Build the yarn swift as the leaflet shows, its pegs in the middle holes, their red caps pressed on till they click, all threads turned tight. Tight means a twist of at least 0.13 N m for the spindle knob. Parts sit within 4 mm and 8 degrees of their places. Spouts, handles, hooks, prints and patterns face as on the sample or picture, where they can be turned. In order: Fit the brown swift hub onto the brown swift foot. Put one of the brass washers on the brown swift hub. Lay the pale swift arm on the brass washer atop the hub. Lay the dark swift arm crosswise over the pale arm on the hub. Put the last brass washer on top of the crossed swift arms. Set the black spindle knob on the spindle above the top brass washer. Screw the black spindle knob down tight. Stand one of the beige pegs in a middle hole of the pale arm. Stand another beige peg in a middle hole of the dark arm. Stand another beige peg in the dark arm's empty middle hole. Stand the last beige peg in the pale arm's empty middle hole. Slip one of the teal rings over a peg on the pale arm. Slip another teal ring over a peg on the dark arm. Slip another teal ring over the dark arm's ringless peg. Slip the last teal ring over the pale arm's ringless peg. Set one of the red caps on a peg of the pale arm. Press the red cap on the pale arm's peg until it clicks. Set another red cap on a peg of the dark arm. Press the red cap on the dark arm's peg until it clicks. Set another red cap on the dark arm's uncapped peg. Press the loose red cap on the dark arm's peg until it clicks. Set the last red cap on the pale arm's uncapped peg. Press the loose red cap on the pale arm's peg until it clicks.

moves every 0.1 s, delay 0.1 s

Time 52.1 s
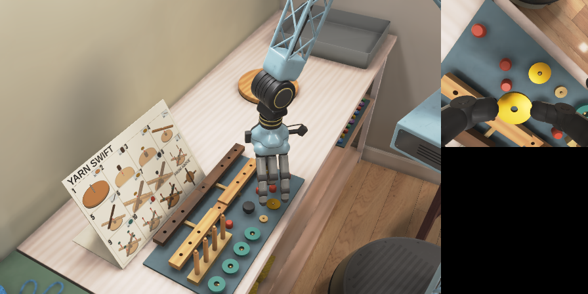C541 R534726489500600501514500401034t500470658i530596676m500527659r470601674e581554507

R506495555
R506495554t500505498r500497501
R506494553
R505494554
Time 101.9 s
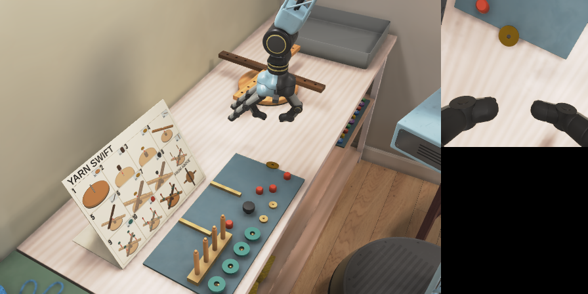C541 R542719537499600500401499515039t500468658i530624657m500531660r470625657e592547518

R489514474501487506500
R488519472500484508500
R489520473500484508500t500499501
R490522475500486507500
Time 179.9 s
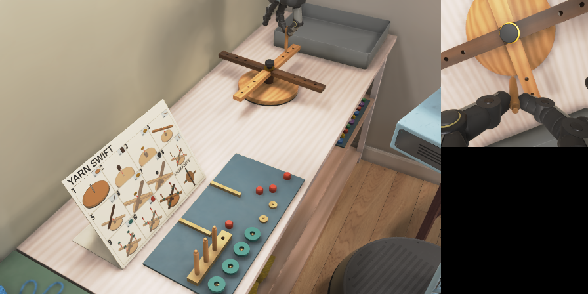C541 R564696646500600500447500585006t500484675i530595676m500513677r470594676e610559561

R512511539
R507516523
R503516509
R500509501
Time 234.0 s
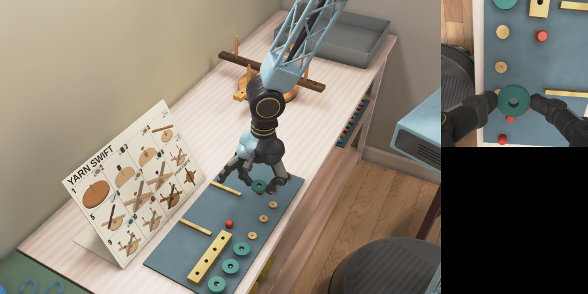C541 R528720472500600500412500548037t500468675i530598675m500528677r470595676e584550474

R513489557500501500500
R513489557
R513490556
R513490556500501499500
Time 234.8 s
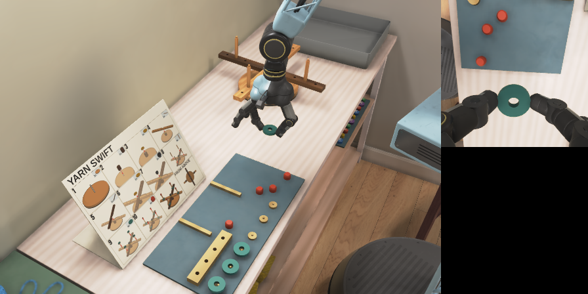C541 R539711521500600500413500549037t500468675i530598675m500528677r470594677e594542504

R513490557500502500500
R513489557
R513489557
R512489557501501499500
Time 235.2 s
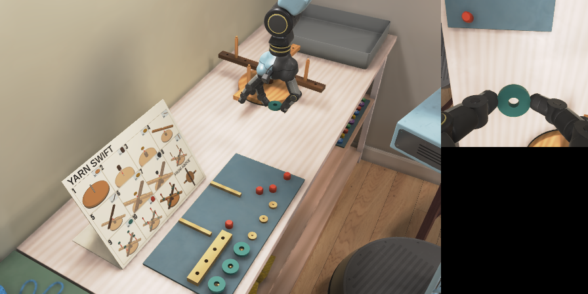C541 R544706545500600500414500551037t500468675i530598675m500528677r470594677e601540517

R512490556
R512490556500501500500
R513490557500501500500e510503522
R513489557
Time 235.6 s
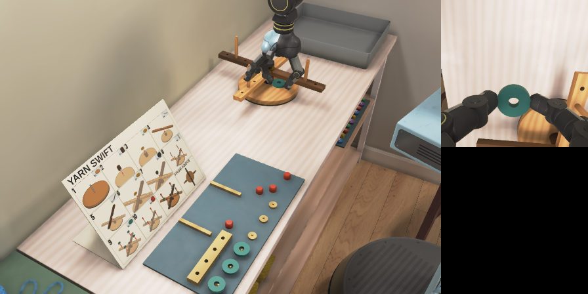C541 R549702570500600499415501552037t500468675i530598675m500528677r470594677e606541528

R512489556501501500500
R513489557
R514490558501501500500
R513490557
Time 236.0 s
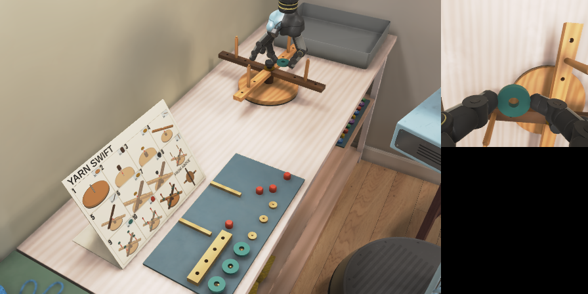C541 R554697594501600500415501553037t500468675i530598675m500528677r470594677e610543538

R512490556500501500500
R513489556500502500500
R513490557
R513490557
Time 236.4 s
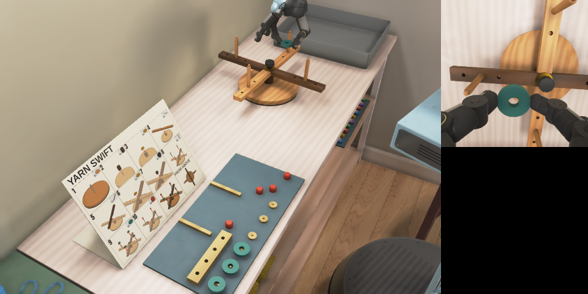C541 R560693619501600499416501555037t500468675i530598675m500528677r470594677e614547549

R513490557501501500500
R513489557
R513489556
R513491555
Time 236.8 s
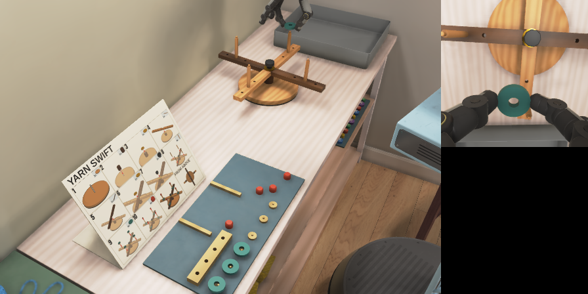C541 R565688643501600500417501556037t500468675i530598675m500528677r470594677e616554560

R511499549
R509507540
R505513523
R502514509
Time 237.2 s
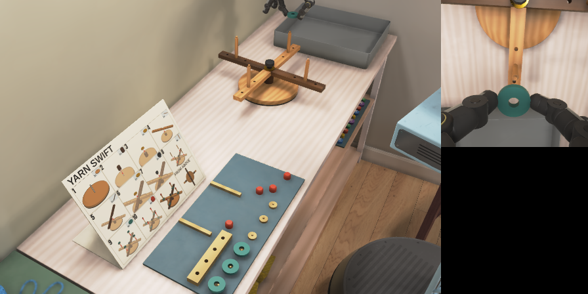C541 R569689663501600500417501556037t500468675i530598675m500528677r470594677e618564572

R500510501
hold
hold
hold
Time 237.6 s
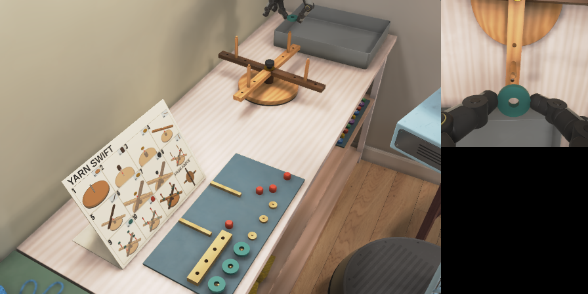C541 R569692664501600500417501556037t500468675i530598675m500528677r470594677e617567574

hold
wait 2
R499505497
R498511495
R497518494
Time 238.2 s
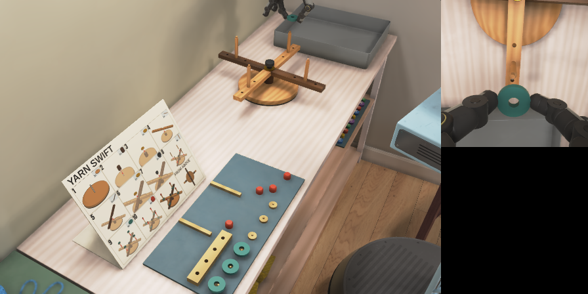C541 R569693663501600500417500556037t500468675i530598675m500528677r470594677e617567574

R496521493500500501500
R497520495
R499516497
R500515498
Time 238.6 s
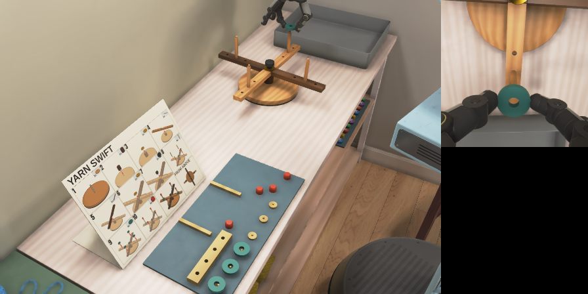C541 R568701661500600500417500556037t500468675i530598675m500528677r470594677e616570575

R500515499
R500517500
R500521499
R500528499
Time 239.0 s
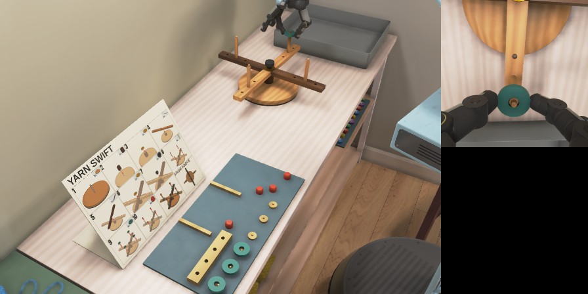C541 R568708660500600500417500556037t500468675i530598675m500528677r470594677e614573577

R499533499
R500530499
R500523499500500500500t500509498i500499500m500488497
R500515499t500503499m500496499
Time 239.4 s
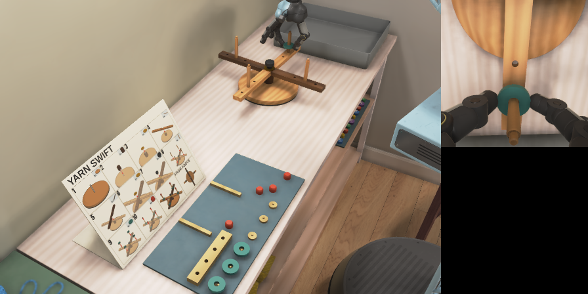C541 R568721660500600500417500556037t500468675i530598675m500528677r470594677e612580581

R500510500t500499500i500501500m500501500
R500505500i500501500
Rt500499500
Rt500499500m500500499
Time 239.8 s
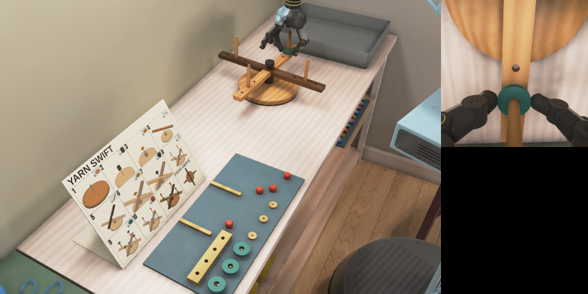C541 R568726660500600500417500556040t500467675i530599675m500530678r470594677e611582582

Rt500497500m500502500
Rt500493500i500508495m500507500r500510495
Rt500493500i500514491m500507500r500517491
Rt500496500i500520487m500505500r500523486
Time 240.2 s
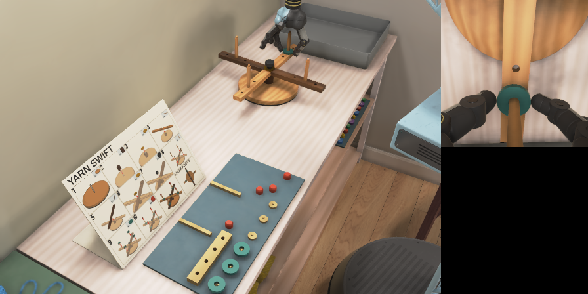C541 R568726660500600500417500556045t500464676i530600675m500532678r470596676e611582582

R500496500i500516489r500519487
R500487500i500512491m500501500r500512490
R500473500i500506495r500508493
R500454500i500505496
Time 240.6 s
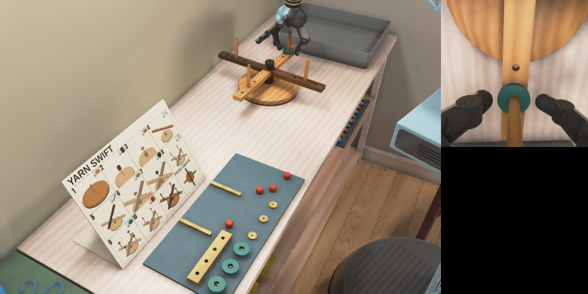C541 R568723660500600500417500556054t500460675i530620661m500537678r470619661e612581581

R500440499
R499434496
R496443486i500502498r500501499
R490464467
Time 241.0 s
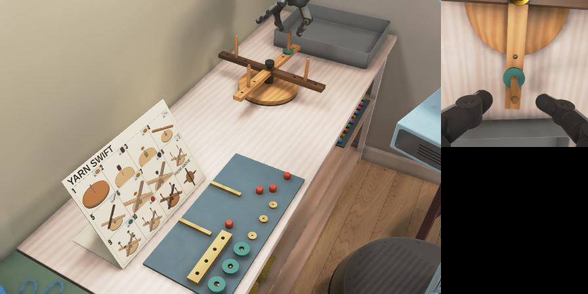C541 R568700659500600500417500556054t500460675i530623659m500537678r470624658e616568574

R485485449
R482499439499498499500i500503497
R481507435499496499500
R481510435500495500500
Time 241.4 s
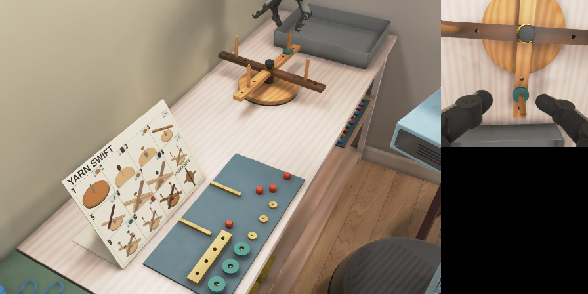C541 R562691640500600500416500555054t500460675i530622659m500538678r470625657e616555561

R482510435500495500500
R482509434499494500500
R481510435499494500500
R481510435499494500500
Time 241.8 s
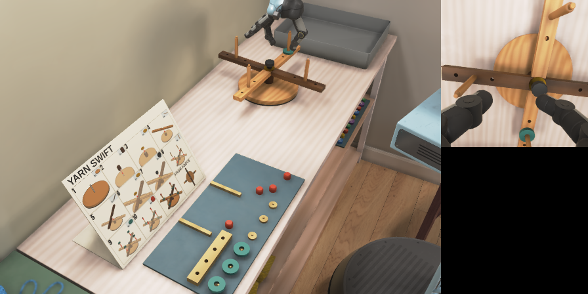C541 R555695612500600500412500548054t500460675i530622659m500538678r470625657e612548549

R481509435500493500500
R482510435500493499500
R482510435499493499500e485495471
R481510435499494500500
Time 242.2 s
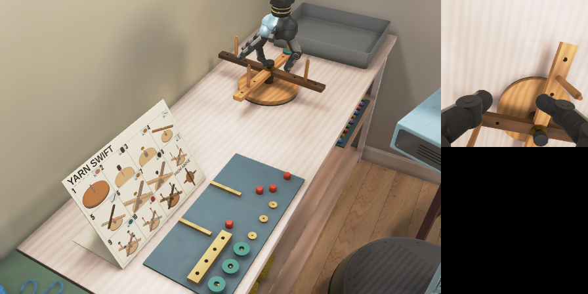C541 R547700584500600501408500539054t500460675i530622659m500538678r470625657e608544537

R481509435499494500500
R482509435499493500500
R481510435500493500500
R482510434500494500500
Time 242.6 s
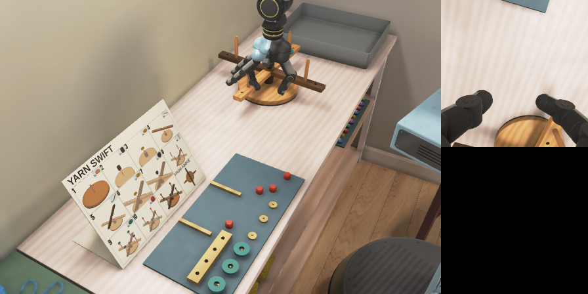C541 R539704556500600500405500530054t500460675i530622659m500538678r470625657e602543524

R481509435500494500500
R482509435499493500500
R481510435499493500500
R481510435499494501500
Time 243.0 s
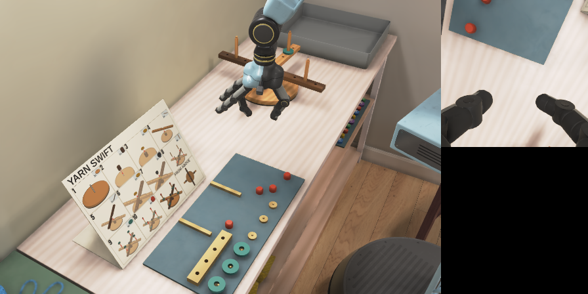C541 R531708528501600501402501521054t500460675i530622659m500538678r470625657e595543511

R482510435500494501500
R482509435500493500500
R482510435500493500500
R481510436499493500500
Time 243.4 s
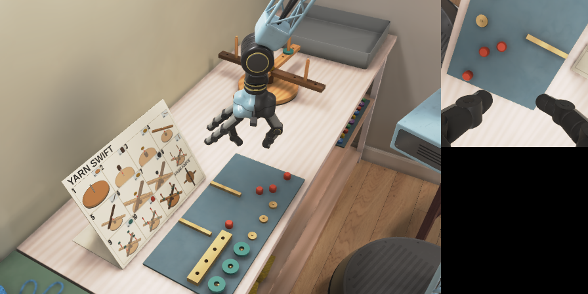C541 R523712500500600501401500511054t500460675i530622659m500538678r470625657e587547497

R482510435499494500500
R482509435500494501500
R481510435500493501500
R482510435499493500500
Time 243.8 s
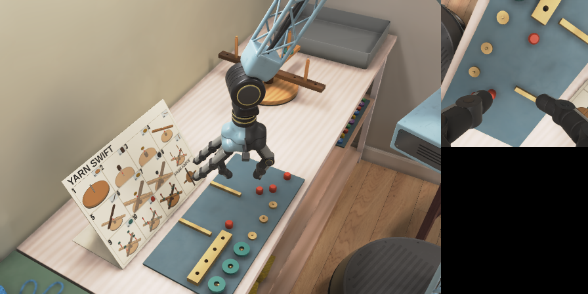C541 R516717472501600501400500502054t500460675i530622659m500538678r470625657e581552482

R482510436499494500500
R481509435500494501500
R482509435500494501500
R482510435499495501500
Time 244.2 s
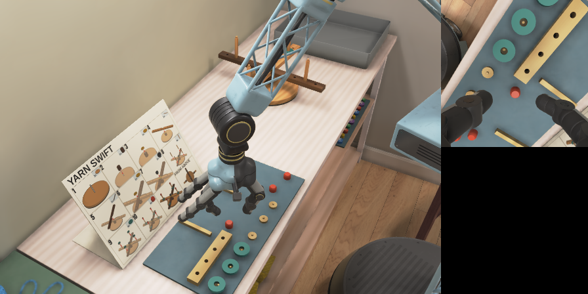C541 R508721444501600501400501492054t500460675i530622659m500538678r470625657e575561467

R482512437499497501500
R483515441
R487519452
R493522473
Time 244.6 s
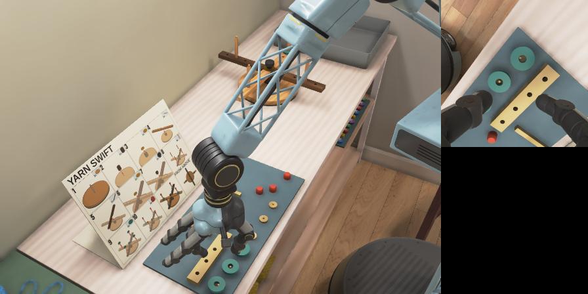C541 R500726417500600501401501487054t500460675i530622659m500538678r470625657e570572452

R497519491
R499510500
hold
hold
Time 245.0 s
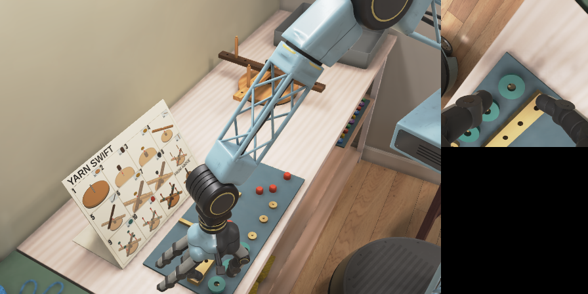C541 R498734409500600501401500487054t500460675i530622659m500538678r470625657e567580447

hold
hold
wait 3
R501499501
hold
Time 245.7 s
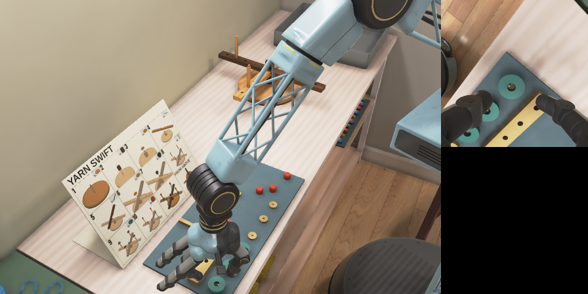C541 R498734409500600500401500487054t500460675i530622659m500538678r470625657e567579447

hold
R500500500
hold
R501504500500499500500
R502510500
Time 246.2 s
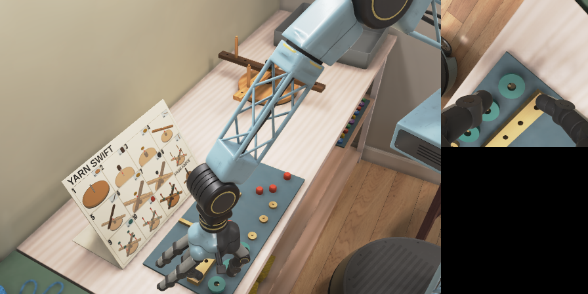C541 R498734409500600500401500487054t500460675i530622659m500538678r470625657e567579447

R502517500
R501521500i500502498
R501520500t500504500m500496500
R501516500t500507500m500493500
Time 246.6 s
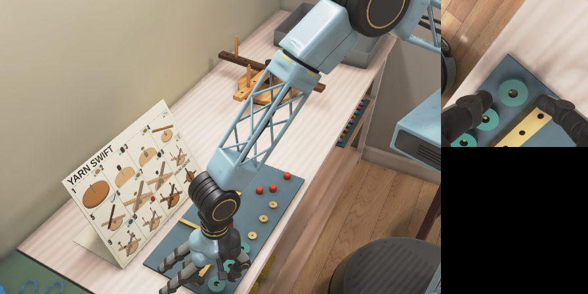C541 R499740409500600500401500486054t500460675i530622659m500538678r470625657e565583446

R500508500500500500500t500510500i500503497m500490500
Rt500504500m500498500
Rt500504499i500502498m500495499r500498502
Rt500507498i500499501m500488497r500494505
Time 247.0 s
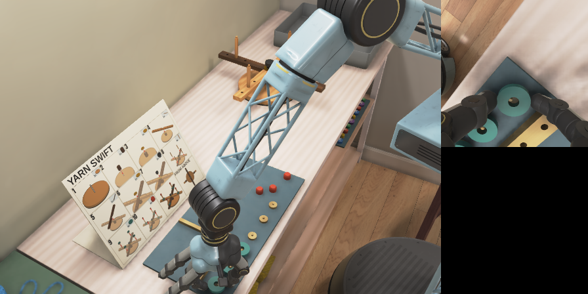C541 R499744409500600500401500486039t500467676i530621660m500530678r470625657e564586445

Rt500511497i500495504m500483495r500493506
Ri500493506r500492506
Rt500511498i500492506m500485496r500492506
Ri500493505r500492506
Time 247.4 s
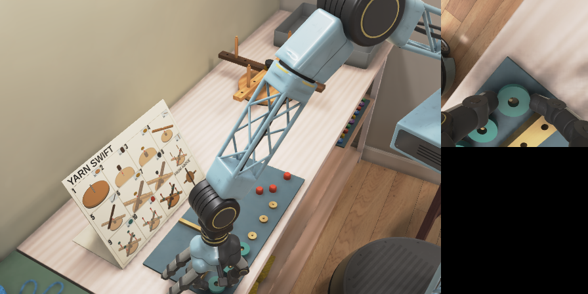C541 R499745409500600500401500486035t500469675i530617664m500527677r470618662e564586445

Ri500495503r500492505
R500493500t500511497r500492505
R500484500i500501499r500492505
R501466502r500492505
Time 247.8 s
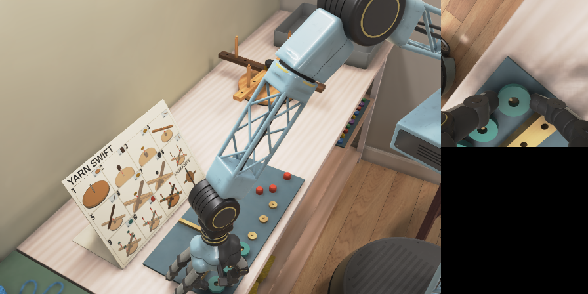C541 R499744409500600500401500486034t500469675i530604672m500527677r470608669e564586445

R501451506r500492505
R501446520m500484495r500492504
R502451536
R503464550500499499500
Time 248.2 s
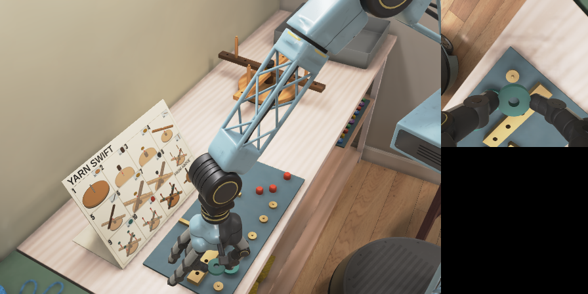C541 R499726413499600500401500486034t500469675i530603673m500527677r470599675e570573450

R504478559500498499500
R505487563500497499500
R504490565501497500500
R505491565501496500500
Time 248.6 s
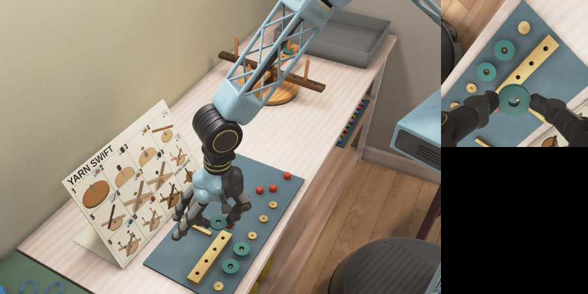C541 R501715436500600500401500484034t500469675i530603673m500527677r470596676e575561466

R505491564500496499500
R504491564500495499500
R504491565500495500500
R504490565500496500500
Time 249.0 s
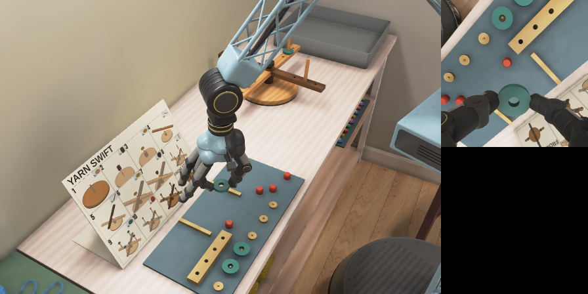C541 R502711464500600500403500477034t500469675i530603673m500527677r470596676e578555483

R505491565501496499500
R505491564501495499500
R504491563500495500500
R504491564500496500500
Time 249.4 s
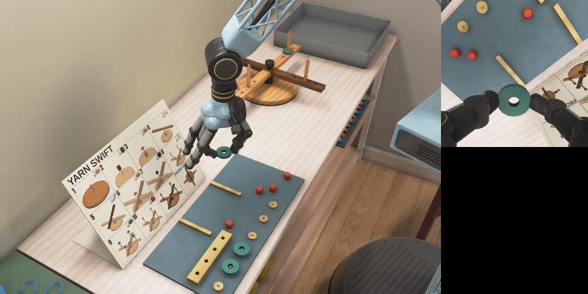C541 R504707492500600500405500470034t500469675i530603673m500527677r470596676e582552499

R505491565500496500500
R505491564501495500500e510498530
R504491564501495500500e510500529
R504491564500496500500e510502531
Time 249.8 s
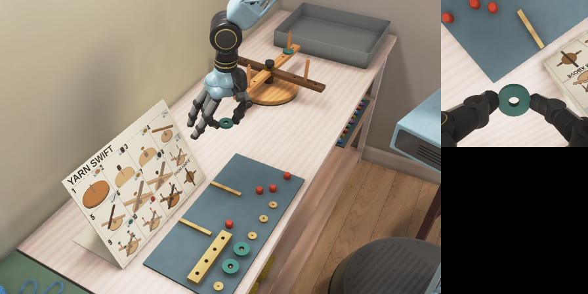C541 R506703519500600500407500464034t500469675i530603673m500527677r470596676e586551514

R504491565500496499500
R504491565501495500500
R505491564501495500500
R505491564500495500500
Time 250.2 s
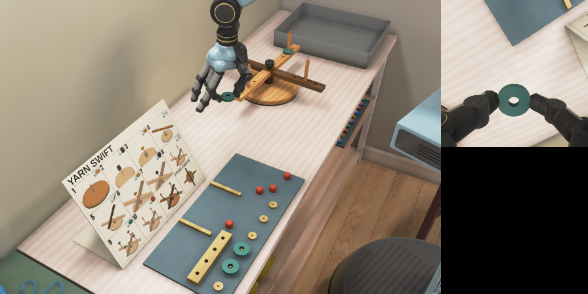C541 R507699547500600500410501457034t500469675i530603673m500527677r470596676e591552528

R504491565500496500500
R504491564500496500500
R504491564501495500500
R505491564501495500500
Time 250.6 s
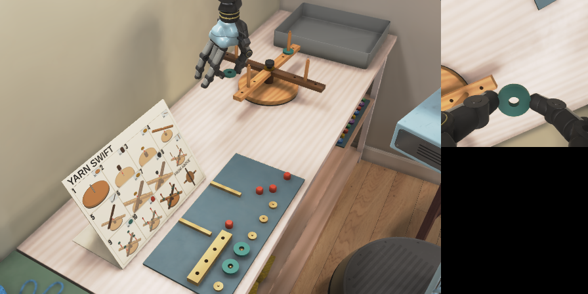C541 R509695575501600500413501451034t500469675i530603673m500527677r470596676e594556541

R505492564500496500500
R504491564500496500500
R504491564501495500500
R504491564501495501500
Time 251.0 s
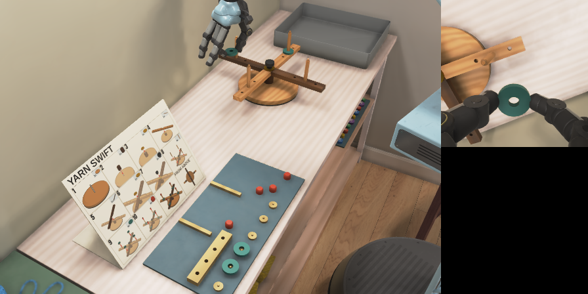C541 R511691602501600500417501445034t500469675i530603673m500527677r470596676e597563554

R504491564501496501500
R505491565501497500500
R504492564501498500500
R504497559
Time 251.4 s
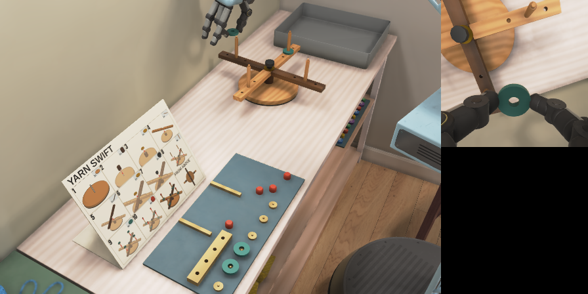C541 R512687630501600500420501440034t500469675i530603673m500527677r470596676e598575567

R504504553501499500500
R502512535
R500517516
R500512503
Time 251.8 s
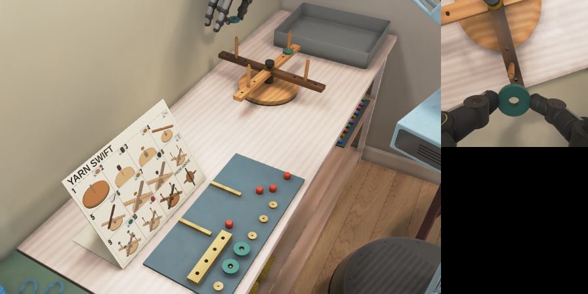C541 R514689652501600500421501438034t500469675i530603673m500527677r470596676e596591576

R500505500
hold
hold
hold
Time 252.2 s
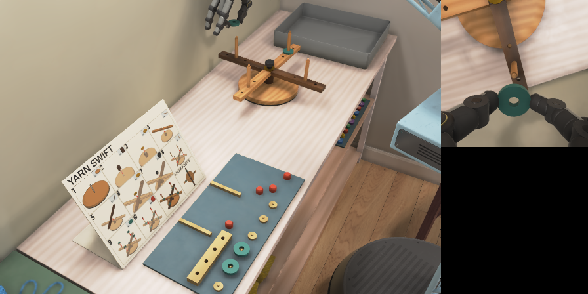C541 R513692653501600501421501438034t500469675i530603673m500527677r470596676e596593577

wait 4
R500500499
hold
hold
hold
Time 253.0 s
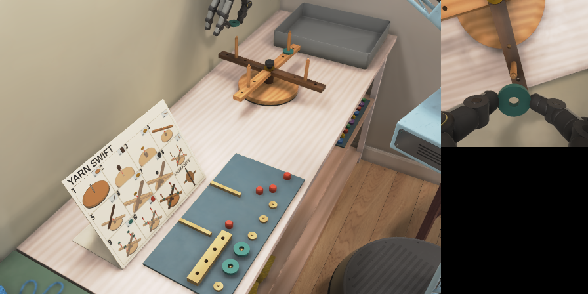C541 R513692652501600501421501438034t500469675i530603673m500527677r470596676e596593577

R502504498499500501500
R504510496
R506518495499500501500
R506522494
R504520496499500500500
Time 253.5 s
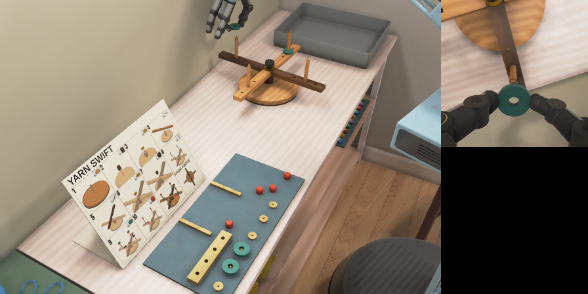C541 R515696651500600500421500438034t500469675i530603673m500527677r470596676e597592578

R502516498
R501515499
R501515499
R500517500
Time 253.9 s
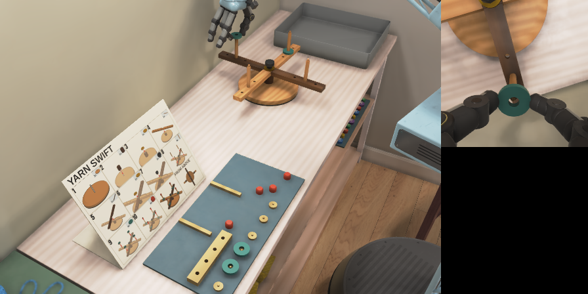C541 R516704650500600499421499438034t500469675i530603673m500527677r470596676e597594579

R499521500
R500529500
R500533500
R500530500
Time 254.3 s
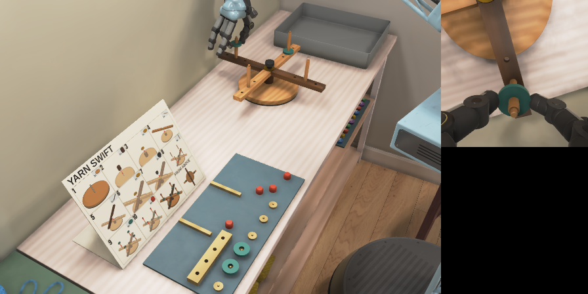C541 R516714650500600499421499438034t500469675i530603673m500527677r470596676e596599580

R500524500t500508498i500504497m500488496r500499500
R501516500t500503499i500502499m500496499
R501510500t500499500i500501500m500501500r500501500
R500505500r500501500
